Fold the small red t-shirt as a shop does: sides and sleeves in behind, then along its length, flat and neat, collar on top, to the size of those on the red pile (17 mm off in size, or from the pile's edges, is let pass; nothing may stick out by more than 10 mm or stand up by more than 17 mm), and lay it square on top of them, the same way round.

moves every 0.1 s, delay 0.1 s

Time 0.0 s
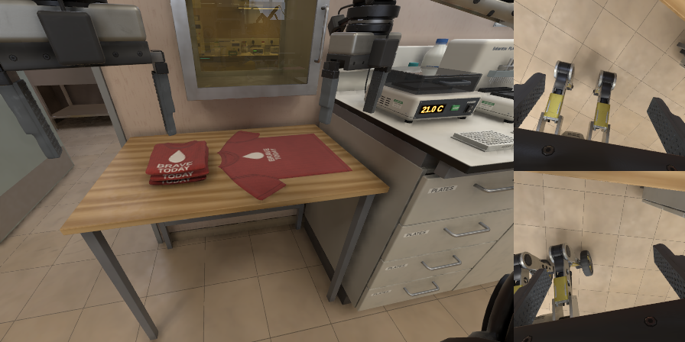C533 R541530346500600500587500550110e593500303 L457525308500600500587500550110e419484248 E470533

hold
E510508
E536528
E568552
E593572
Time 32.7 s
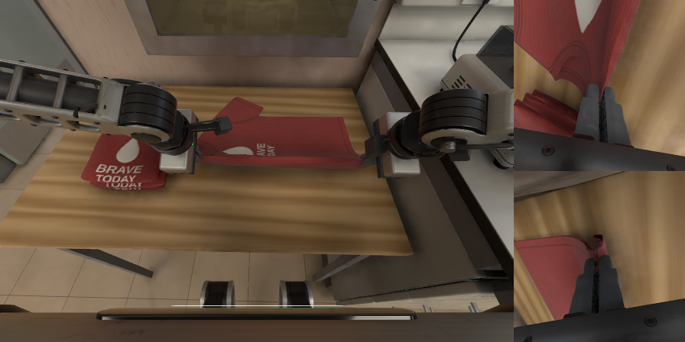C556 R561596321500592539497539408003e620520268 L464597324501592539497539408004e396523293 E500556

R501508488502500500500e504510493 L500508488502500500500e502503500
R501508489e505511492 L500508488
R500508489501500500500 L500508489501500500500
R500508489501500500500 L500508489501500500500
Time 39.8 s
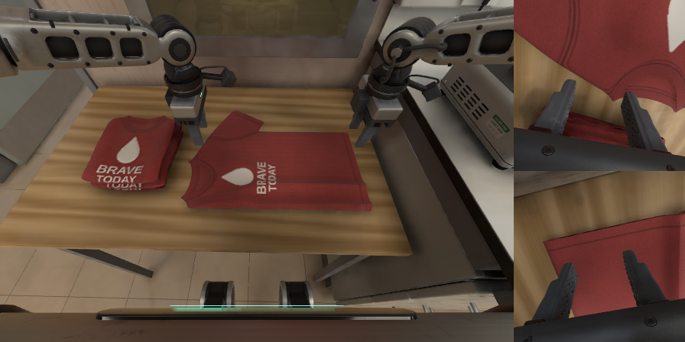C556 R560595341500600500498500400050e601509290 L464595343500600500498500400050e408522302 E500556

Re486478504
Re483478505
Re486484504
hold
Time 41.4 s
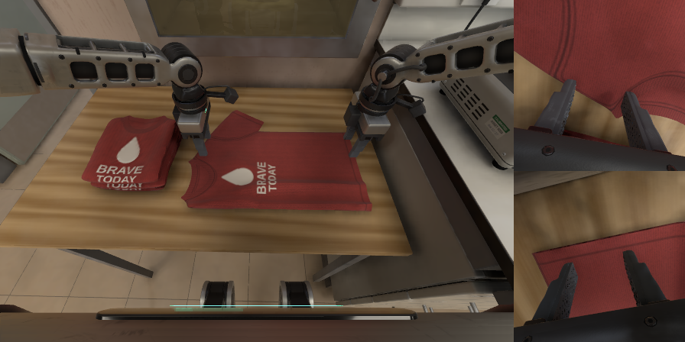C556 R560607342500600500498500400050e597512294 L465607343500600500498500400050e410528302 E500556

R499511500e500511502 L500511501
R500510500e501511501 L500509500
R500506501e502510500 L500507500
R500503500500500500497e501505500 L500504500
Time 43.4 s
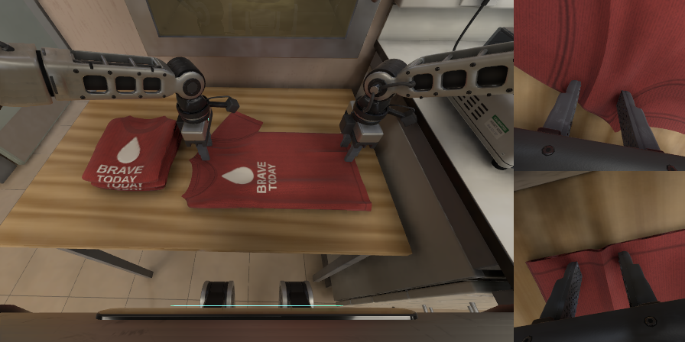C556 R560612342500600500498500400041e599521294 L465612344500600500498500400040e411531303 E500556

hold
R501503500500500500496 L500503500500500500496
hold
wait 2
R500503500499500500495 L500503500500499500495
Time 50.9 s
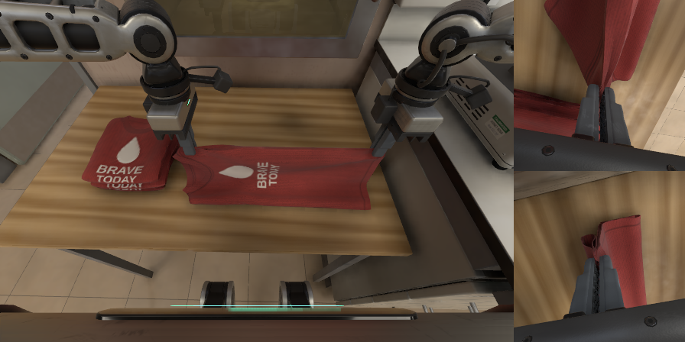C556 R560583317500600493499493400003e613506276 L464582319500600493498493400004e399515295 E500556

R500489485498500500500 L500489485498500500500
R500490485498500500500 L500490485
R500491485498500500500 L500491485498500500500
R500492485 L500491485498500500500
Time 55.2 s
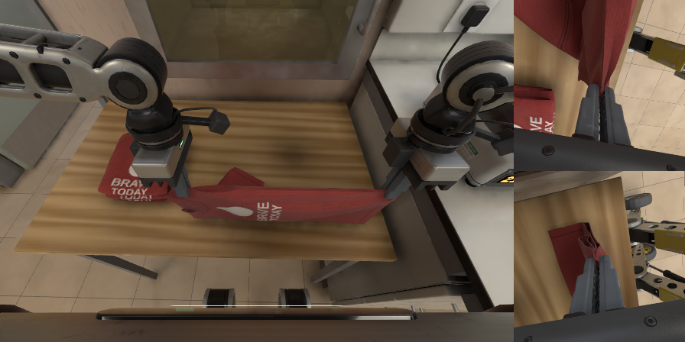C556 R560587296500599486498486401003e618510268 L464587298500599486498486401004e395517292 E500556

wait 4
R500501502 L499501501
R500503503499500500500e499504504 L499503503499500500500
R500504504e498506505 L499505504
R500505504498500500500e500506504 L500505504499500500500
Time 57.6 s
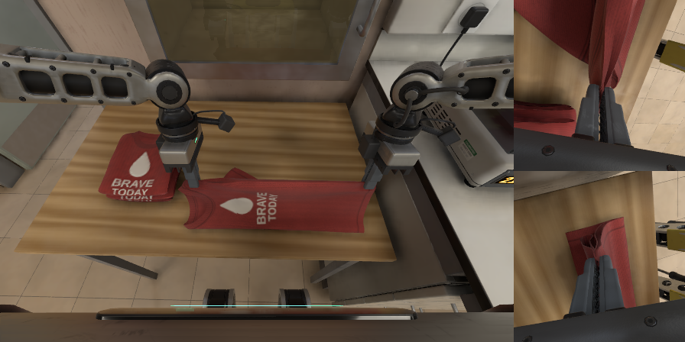C556 R560602310500597476498476403003e610517282 L464602312500597476498476403004e401526297 E500556

R500509509498500500500 L500509509498500500500
R500509509498500500500 L500509509498500500500
R500510508498500500500 L500509509498500500500
R500510509497500500500 L500510509498500500500
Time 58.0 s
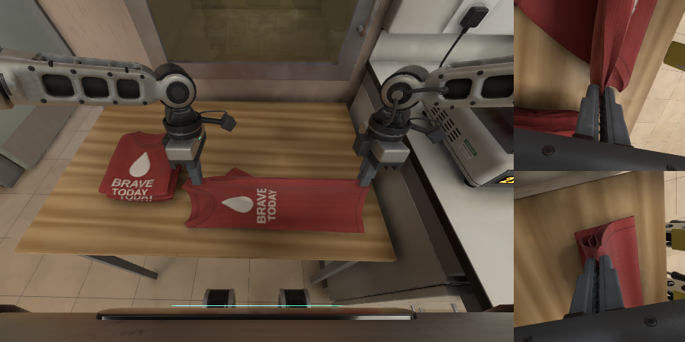C556 R560606314500596473498473404003e607519286 L464606316500596473498473404004e404529299 E500556

R500510509497500500500 L500510509498500500500
R500509509498500500500 L500510509497500500500
R500509509498500500500 L500509509
R500509509498500500500 L500509509498500500500
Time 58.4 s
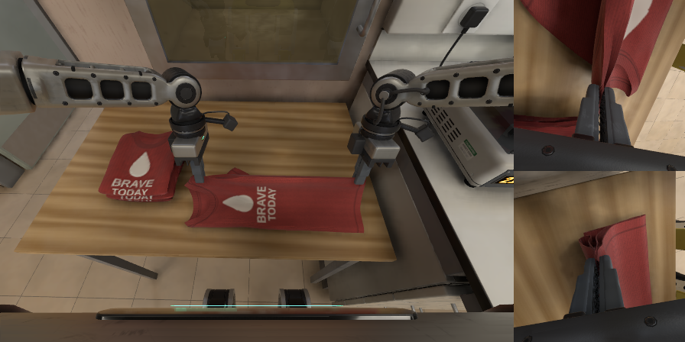C556 R560610318500595469498469405003e604522290 L464610320500595469498469405004e407532301 E500556

R500509509498500500500 L500509508497500500500
R500508509498500500500 L499509509
R500508509497500500500 L500508510498500500500
R501508510 L500508510498500500500
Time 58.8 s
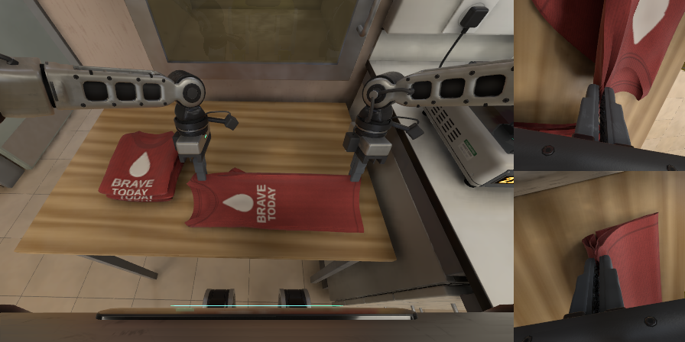C556 R560614322500594466498466406003e600525293 L464614324500594466498466406004e411535302 E500556

R500508510498500500500 L500507510498500500500
R500507510498500500500 L500507509498500500500
R500507509 L500507509
R500506509498500500500 L500506510499500500500e510502504
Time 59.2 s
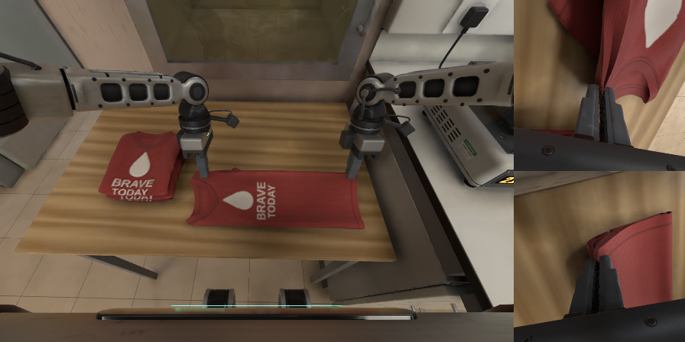C556 R560617326499593463498463407003e596529296 L464617328500593463498463407004e415538303 E500556

R500506509e488505508 L500506510498500501500
R500506510 L500506510
R500505510499500500500 L500506509499500500500
R500506508 L500505508
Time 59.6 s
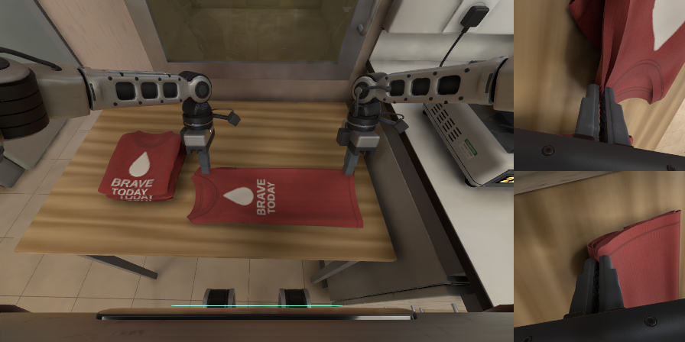C556 R560620331499592461498461408003e591531299 L464620332500592461499461408004e420539305 E500556

R500506508 L500505508499500500500
R500505508499500500500 L500505508
R500504508 L500505508499500500500
R500505507 L500505507
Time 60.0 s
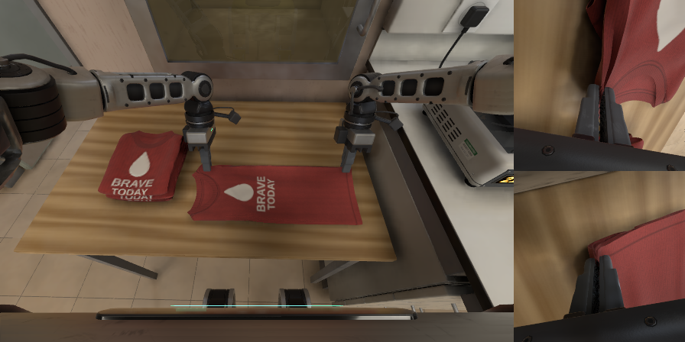C556 R560622334499592460498460408003e587534300 L464622336500592460499460408004e424542306 E500556

R501505507 L500505507
R501504507499500499500 L500504507
R500503506 L500503506
R500503505 L500503505
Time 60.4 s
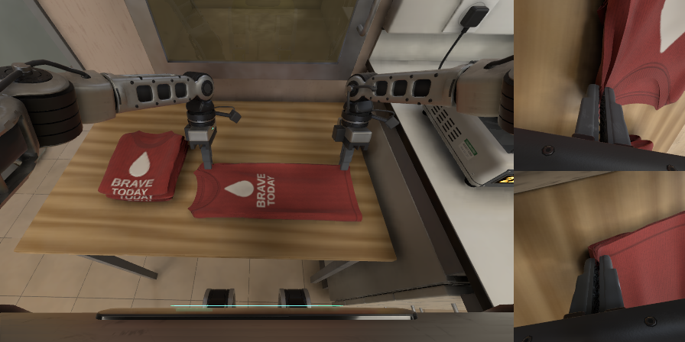C556 R560623337500591459498459409003e584536301 L464623338500592460499460408004e427543306 E500556

R500502503
hold
L500500500
L500500500499500500500
hold
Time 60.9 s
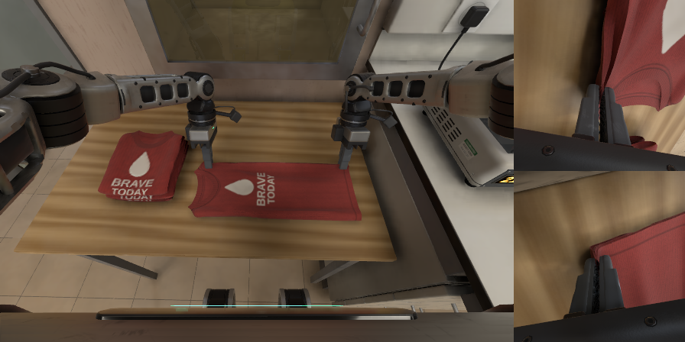C556 R560624338500591459498459409003e583537302 L464624339500592460499460408004e429544306 E500556

L500500500
hold
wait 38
R500500500500500501510 L500500500500500500510
R500499500500500500507 L500499500500500500506
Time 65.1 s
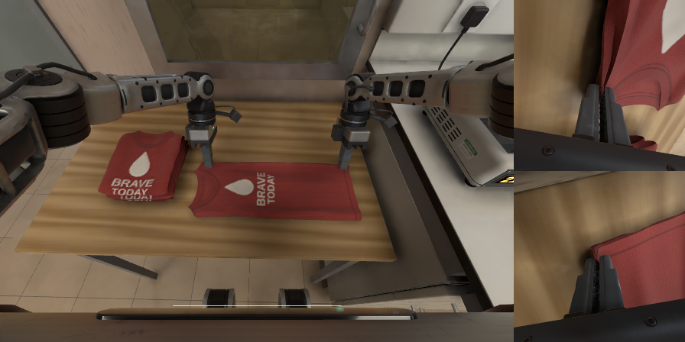C556 R560624338500591460498460409003e583537302 L464624339500591459499459409004e429544306 E500556

hold
hold
hold
hold
R500500500500500501510 L500500500500500500511
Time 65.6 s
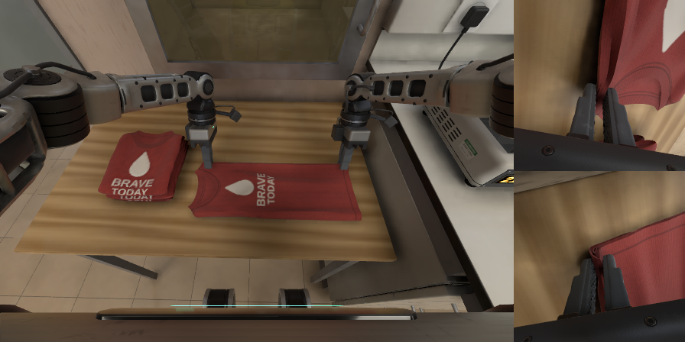C556 R560624338500591460498460409010e583537302 L464624339500591459499459409010e429544306 E500556

R500499500
R500499500500500500500 L500499500
hold
R500500500500500500510 L500499500500500500510
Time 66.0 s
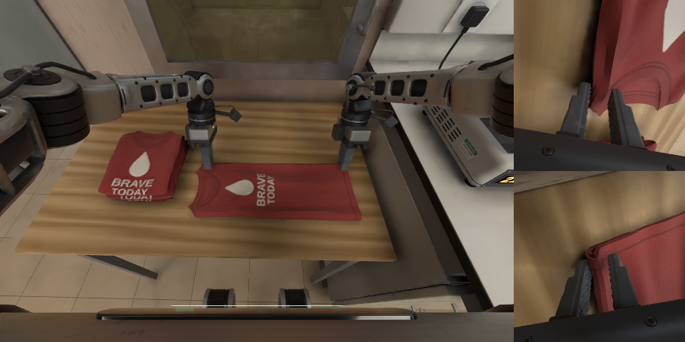C556 R560624338500591460498460409020e583537302 L464624339500591459499459409021e429544306 E500556

R500499500
hold
hold
R500498501501500500500 L500498501502500500500
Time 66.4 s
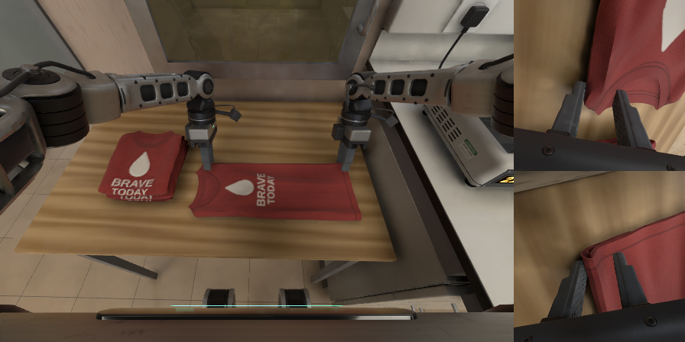C556 R560623338499591460498460409030e583537302 L464623339500591459499459409031e429544306 E500556

R500495501504500500500 L500494502504500500500
R500493502506500500503 L499491502506500500503
R500492502506500500500 L500490502508500500500
R500491502506500500500 L500489502508500500504
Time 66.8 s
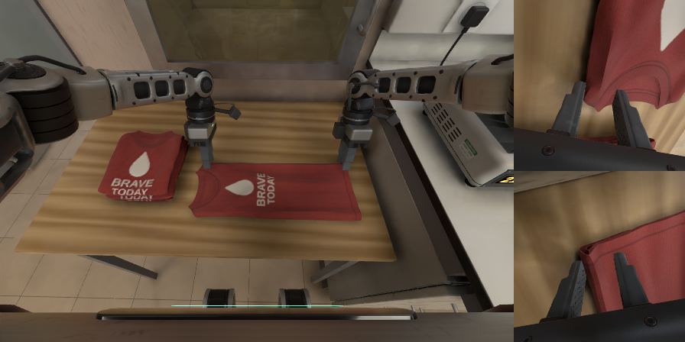C556 R560621338499594465498465406033e587533301 L464621340499594466499466406034e423540306 E500556

R500490501506500500500 L500488501507500500500e487485499
R500489500506499500505 L501487498507498500504
R499488500506498500500 L502485496507496501500
R497487500505497501503 L503484494506494501503
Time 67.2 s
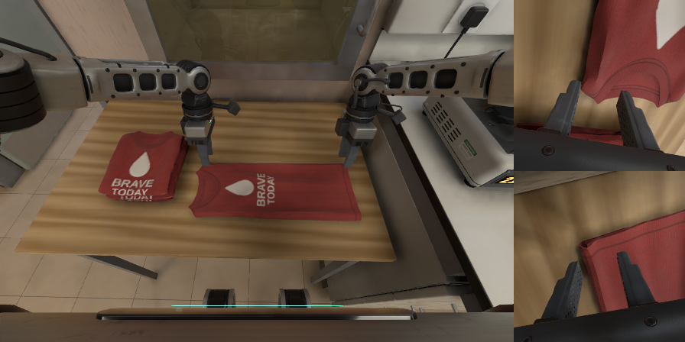C556 R560618339500596473498473404038e591529299 L464616340500597475500475403040e419535305 E500556

R495486500505495501500 L504485492506492501500
R494486500504493501500 L505487491506491502500
R493487501504491502500 L505491489505491502500
R492490501503491502505 L506493489504491501504
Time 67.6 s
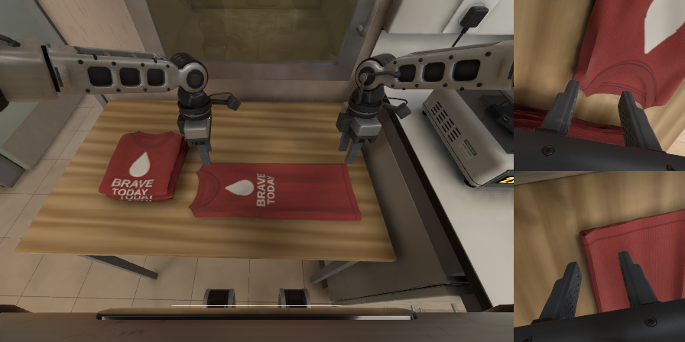C556 R558611339500598481508481402041e595523297 L466609336500599486513486402043e412529303 E500556

R491493500502491502500 L507494489504490501500
R490494500501489502500 L508495487504489501500
R489495501501488502500 L509496486503488501500
R491496501501491501500 L507497489503490501500e499492500
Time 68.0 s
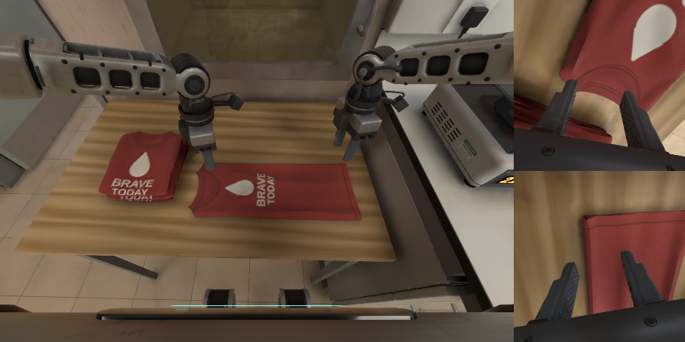C556 R554608339500599484523485404046e594522297 L470607331500600492528493404047e410527303 E500556

R495498500e496495502
Re498496501
L501500500
R501500500500500500500
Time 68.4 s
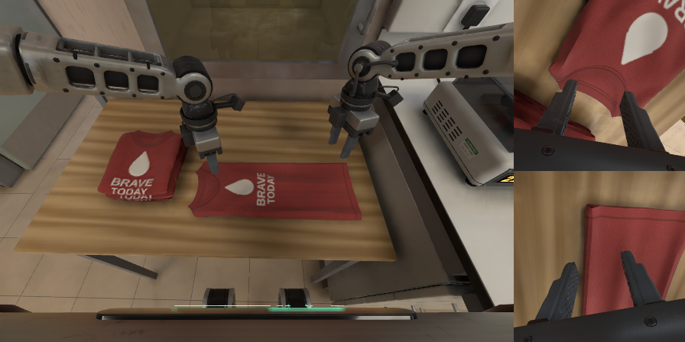C556 R552606339500599485529485405046e593521297 L471606329499600494534495406047e411525303 E500556

R497500500501496501503 L503499496500497500503
R491498501501491502500 L507497490502491500500
R486496501501487502500 L511496485503488500500
R484496501501485502500 L512497483503486500500
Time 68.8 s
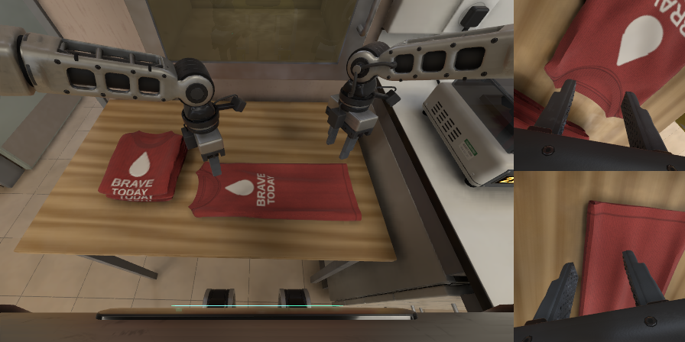C556 R550606340500599486538487408049e592521298 L473605326500600496542497409050e411524303 E500556

R484496501501484502503 L513498483503486500503
R484497501501484502500 L514498483503485500500
R484498501501484502500 L514498484502485500500
R483499501500484502500 L514498485502486500500
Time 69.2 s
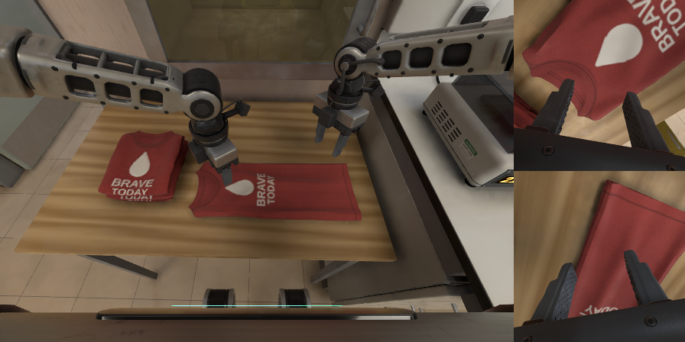C556 R542604340500599488559490420052e589521300 L479604318500600501561501421053e413524304 E500556

R484499501500485502504 L514500486502486500503
R485499501500485502500 L514500487502486500500
R486500501500485502500 L514500487502486499500
R485501501500485502500 L514500487502486499500e513501505
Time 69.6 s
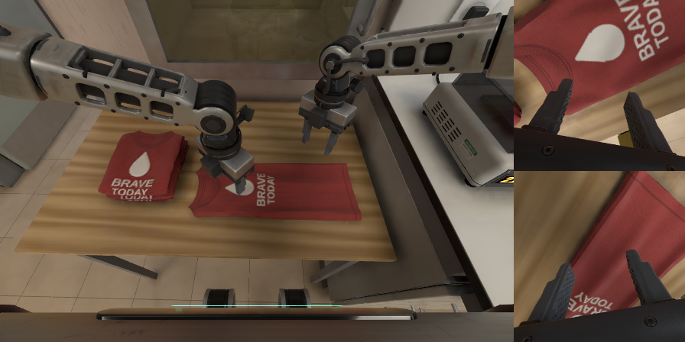C556 R537604340500599488574492433056e585522302 L484604313500600504574503433056e417524305 E500556

R486501501500485502504 L515501487502486499504e515499506
R486501500500485502500 L515501488502486499500e516501505
R486501500500485502500e495502501 L515501489502486499500e515505504
R486501501500486502500e489501504 L515501489502487499500
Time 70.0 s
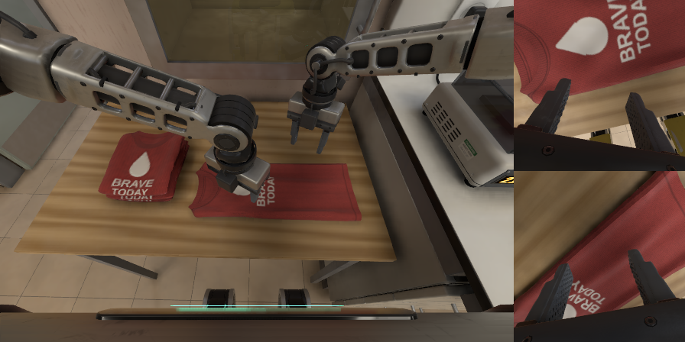C556 R529604341500599488589494455060e580523304 L491604307500600507588504453060e424525308 E500556

R487501501500487501503 L515501490502487499503
R487502500500488501500 L515502492501488499500
R487502500500489502500 L515501495501489499500
R488502500500490502500 L515502496501489498500
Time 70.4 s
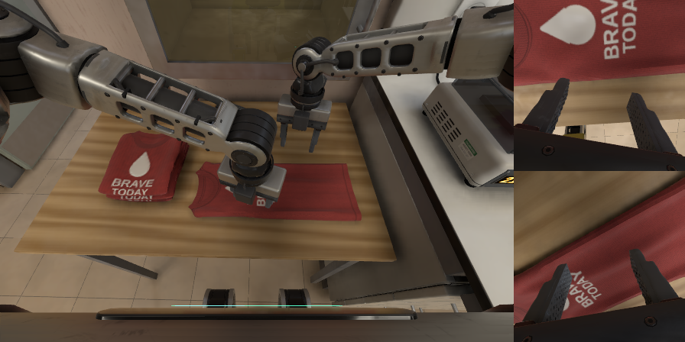C556 R524605341500599488596496473063e575524306 L498605303500600510595503470063e431528309 E500556

R488502500500491501500 L514502497501490498500
R488503500500492501500 L513503498501491499500
R489504500500493501503 L513503498501492499503
R489504500500493501500 L513504499501493499500
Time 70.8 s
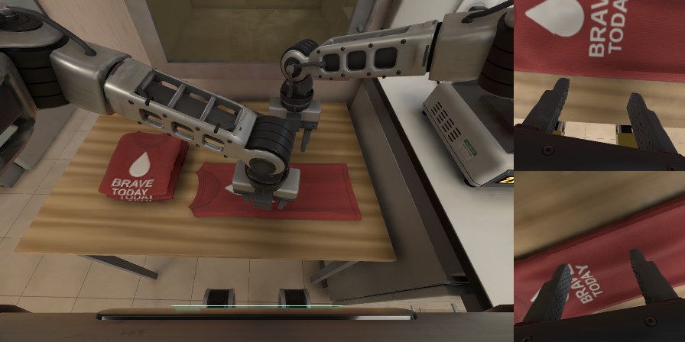C556 R519606341500599487599498486063e571526307 L504606302500599511599502485065e437531309 E500556

R490504500500494501500 L512505499500494499500
R491504500500495501500 L511505499500494499500
R492504500501495501500 L511505500500494499500e512502500
R492504500501496500500 L510504500501495500500
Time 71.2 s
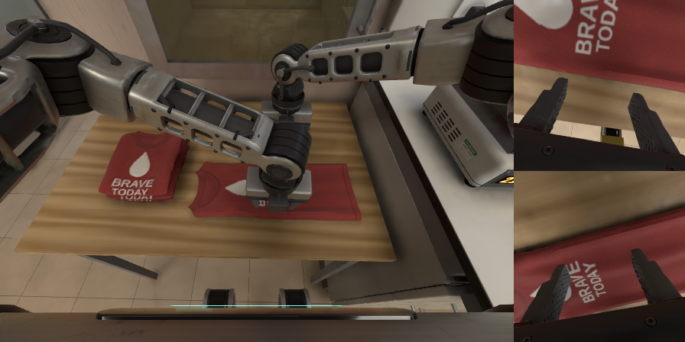C556 R514608341500599487600500495066e568528307 L509608301500599512600500495066e442533309 E500556

R494503500500497500500 L507503500501496500500
hold
hold
hold
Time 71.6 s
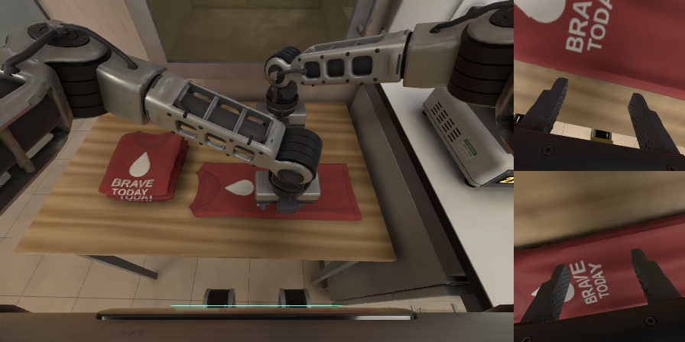C556 R512609341500599488600500499066e566528308 L512609301500599512600500500066e444533309 E500556

R500504499 L500504501
R500509499 L500508501
R500512498 L500511502500501500500
R500513498 L500513503
R500514497 L499515502
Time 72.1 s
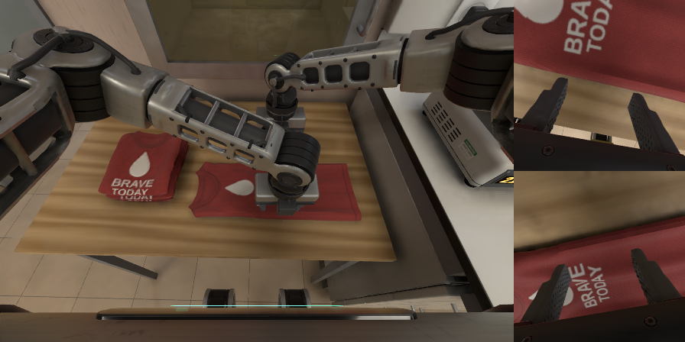C556 R512613340500599488600500499066e566531308 L512613302500599513600500499066e445536309 E500556

R500515497 L500515502
R501516497500501500500 L500515503
R501516497 L500516502500501500500
R500515497 L500515503
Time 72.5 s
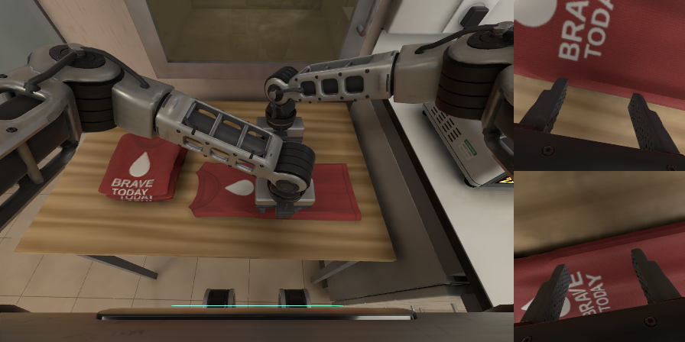C556 R512620339500599488600500498066e565535307 L511620303500599512600500498066e445540308 E500556

R500513498499500500500 L500514502
R500512498 L499512502
R500510499 L499509501501500500500
R500507499 L500506501
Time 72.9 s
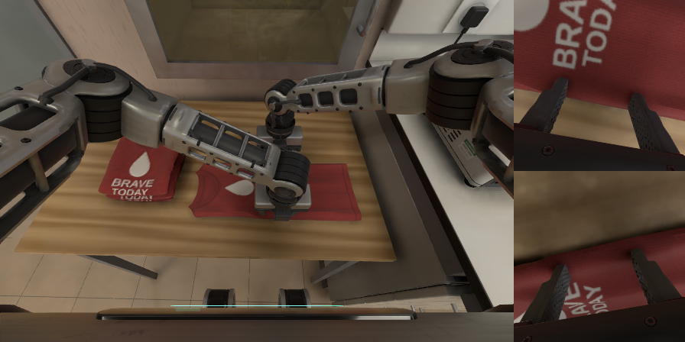C556 R512625338500599487600500498066e564538307 L511625304500599513600500498066e446543307 E500556

R500504499 L501504500
R500503500 L500503500
R500503500 L500503500
R500503500
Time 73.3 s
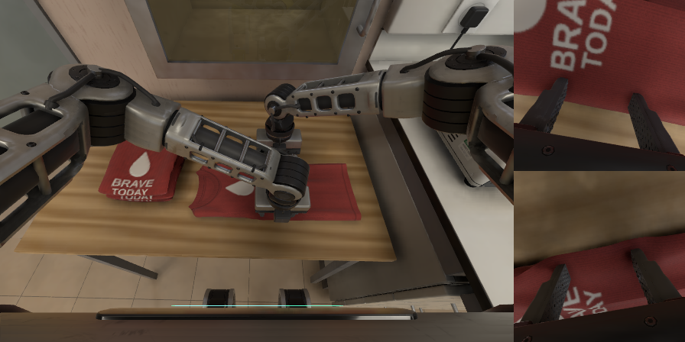C556 R512627338500599487600500498066e564539307 L511627304500599513600500498066e446544307 E500556

hold
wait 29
R500503500500500500492 L500502500500500500493
hold
hold
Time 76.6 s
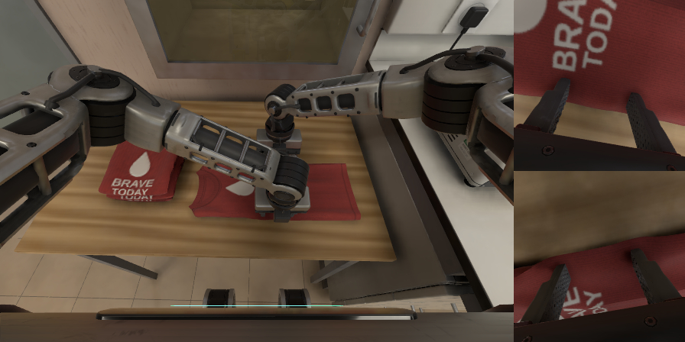C556 R512627338499599487600500498059e564539307 L512627304500599514600500498059e446544307 E500556

hold
R501503500500500499495 L499502500499500500494
hold
hold
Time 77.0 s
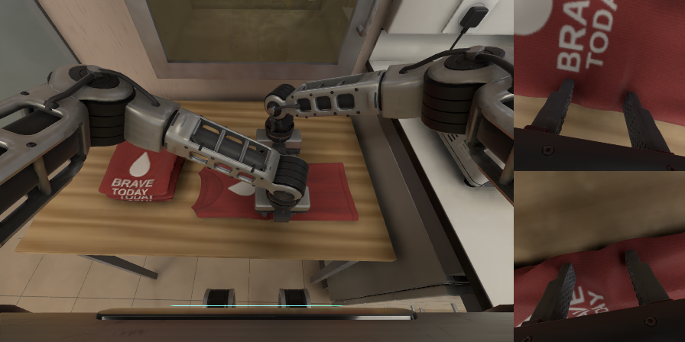C556 R512627338500599487600500498054e564539307 L512627304500599513600500498053e446544307 E500556

R501503499500500500496 L500502500500500500496
hold
R501502500499500500497
hold
